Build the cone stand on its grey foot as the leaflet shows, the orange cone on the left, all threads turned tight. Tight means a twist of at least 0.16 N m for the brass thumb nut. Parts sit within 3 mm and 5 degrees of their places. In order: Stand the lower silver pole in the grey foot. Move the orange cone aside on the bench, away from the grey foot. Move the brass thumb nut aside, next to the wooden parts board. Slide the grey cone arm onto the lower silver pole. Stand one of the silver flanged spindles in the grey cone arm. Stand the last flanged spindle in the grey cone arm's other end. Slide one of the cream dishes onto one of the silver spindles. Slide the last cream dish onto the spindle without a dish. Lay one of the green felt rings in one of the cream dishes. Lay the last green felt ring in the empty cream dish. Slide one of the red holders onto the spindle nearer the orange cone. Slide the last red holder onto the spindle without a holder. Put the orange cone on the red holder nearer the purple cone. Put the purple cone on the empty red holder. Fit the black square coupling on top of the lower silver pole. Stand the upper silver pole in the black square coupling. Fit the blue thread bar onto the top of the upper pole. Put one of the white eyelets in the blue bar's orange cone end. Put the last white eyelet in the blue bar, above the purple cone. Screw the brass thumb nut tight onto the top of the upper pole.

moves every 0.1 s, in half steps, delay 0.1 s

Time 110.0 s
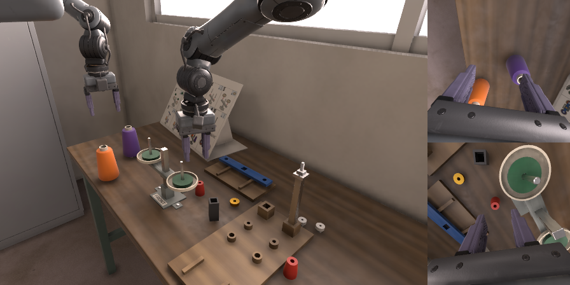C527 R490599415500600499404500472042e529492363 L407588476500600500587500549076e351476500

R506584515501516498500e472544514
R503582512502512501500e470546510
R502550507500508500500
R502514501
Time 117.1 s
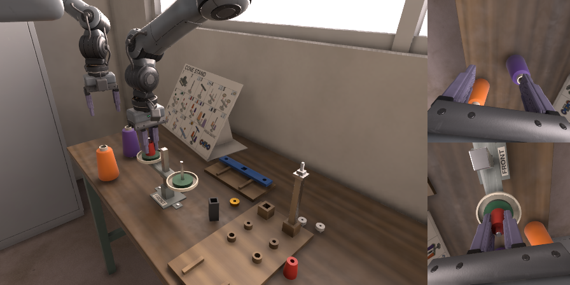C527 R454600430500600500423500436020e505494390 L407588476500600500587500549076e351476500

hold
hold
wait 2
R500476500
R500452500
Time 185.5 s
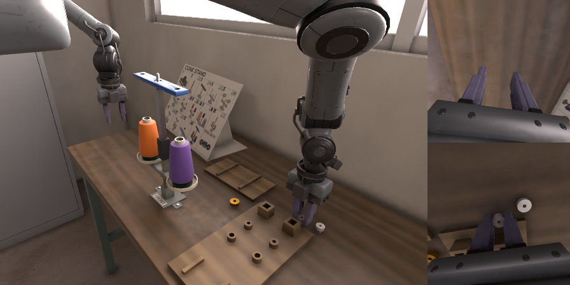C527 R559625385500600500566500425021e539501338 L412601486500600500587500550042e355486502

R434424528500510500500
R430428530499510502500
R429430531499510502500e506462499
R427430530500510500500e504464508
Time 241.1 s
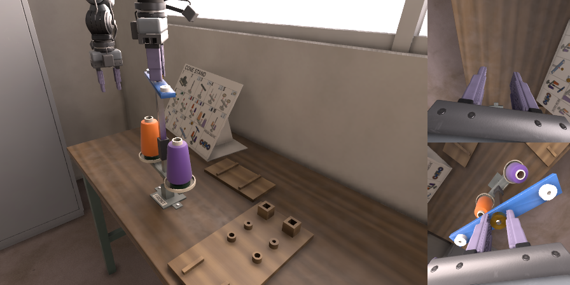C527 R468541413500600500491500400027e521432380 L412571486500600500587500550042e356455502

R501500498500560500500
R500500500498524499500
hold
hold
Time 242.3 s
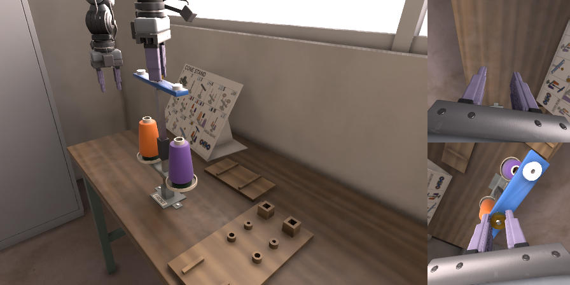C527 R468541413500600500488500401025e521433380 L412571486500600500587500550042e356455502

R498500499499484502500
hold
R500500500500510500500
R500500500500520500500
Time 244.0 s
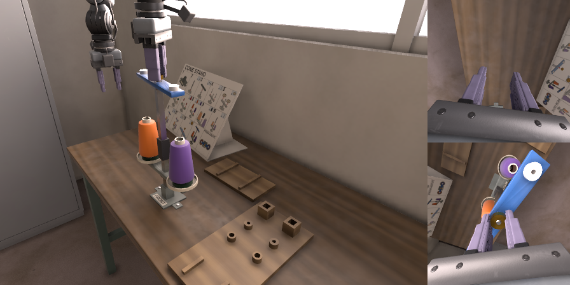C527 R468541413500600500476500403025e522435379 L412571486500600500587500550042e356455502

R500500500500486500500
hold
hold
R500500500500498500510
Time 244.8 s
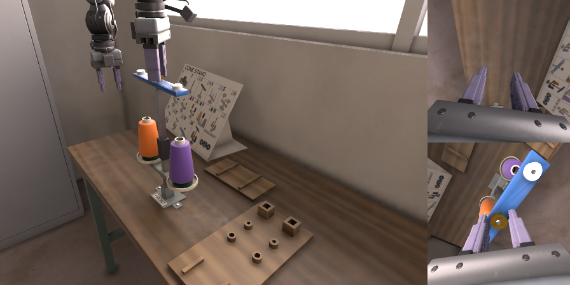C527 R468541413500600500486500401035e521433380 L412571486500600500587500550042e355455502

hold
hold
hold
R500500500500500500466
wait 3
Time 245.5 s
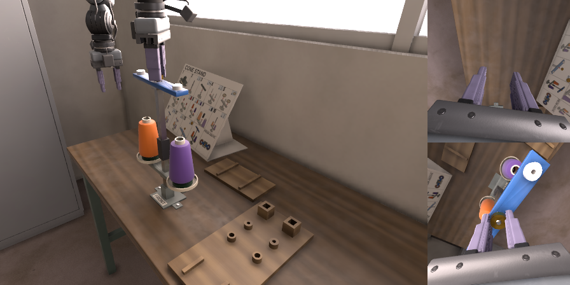C527 R468541413500600500486500401025e521433380 L412571486500600500587500550042e355455502

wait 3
R500500500500498500500
R500500500500496500500
hold
hold
R500500500500500500510
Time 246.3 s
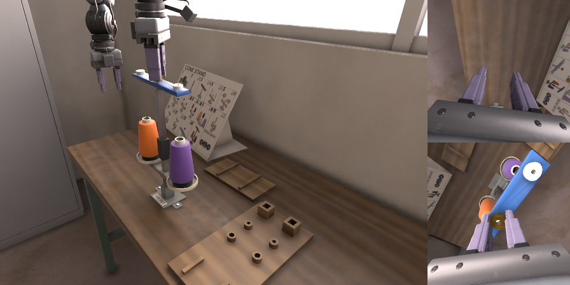C527 R468541413500600500488500401025e521433380 L412571486500600500587500550042e355455502

R500500500500500500509
hold
hold
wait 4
R500474500
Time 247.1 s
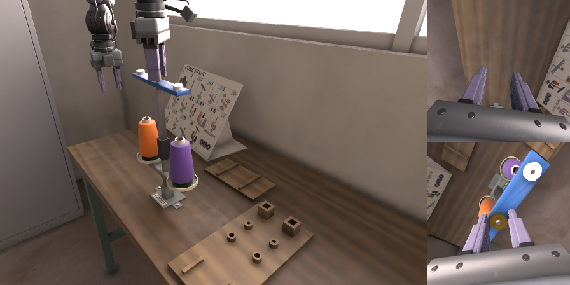C527 R468541413500600500488500401034e521433380 L412571486500600500587500550042e355455502

R505452496500496500500
R532454487500484500500
R558468476500470500500
R574480468498462499500
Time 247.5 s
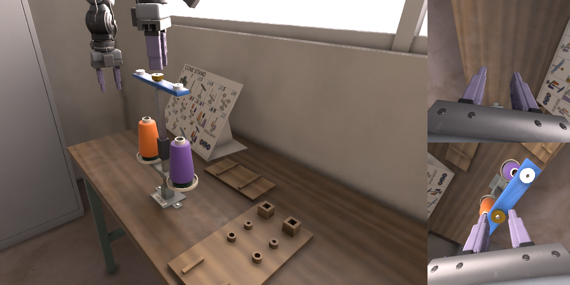C527 R471534412500600501493501400034e523427375 L412571486500600500587500550042e355455502

R577486468497460500500e535472431
R579486469500460500500e530472427
R579488469500460500500e528476426
R578488466500460500500e523482427
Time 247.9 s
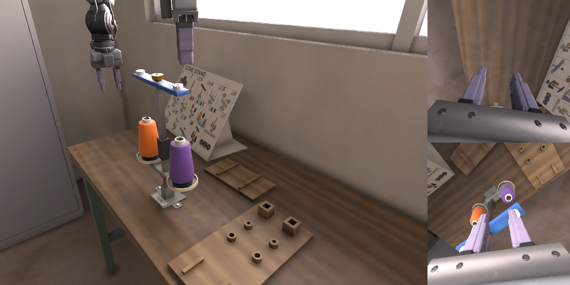C527 R488530405500600500523500403034e531421360 L412571486500600500587500550042e355455502

R573488470500462500500e518484433
R544494481500476500500
hold
hold
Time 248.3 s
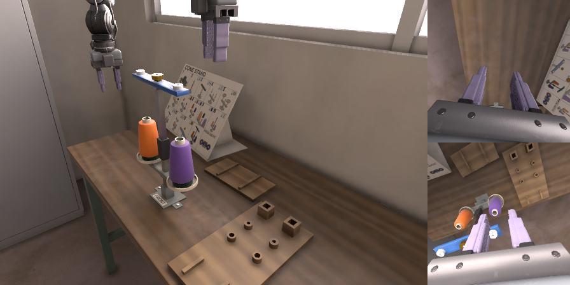C527 R502527399500600500547500412034e535418346 L412571486500600500587500550042e356455502

hold
hold
hold
hold
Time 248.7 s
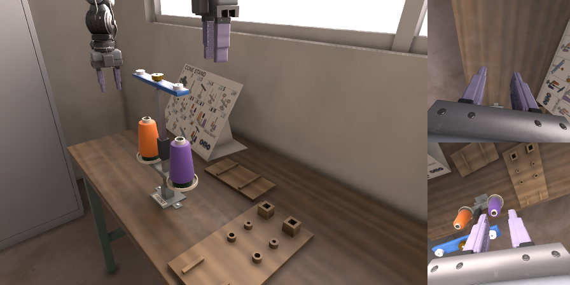C527 R502528399500600500547500412034e535418346 L412571486500600500587500550042e356455502

hold
hold
hold
hold
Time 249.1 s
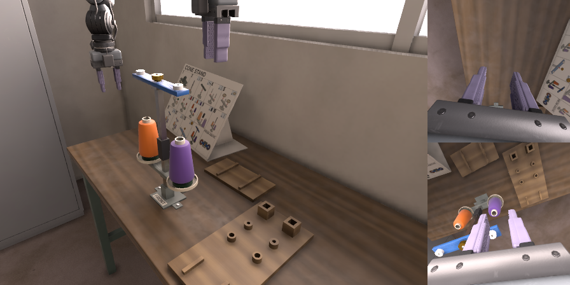C527 R502528399500600500547500412034e535418346 L412571486500600500587500550042e356455502

hold
hold
hold
hold
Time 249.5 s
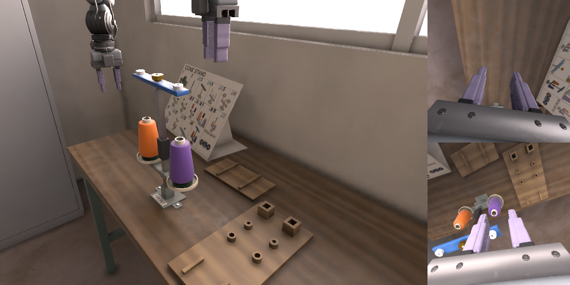C527 R502528399500600500547500412034e535418346 L412571486500600500587500550042e356455502

done
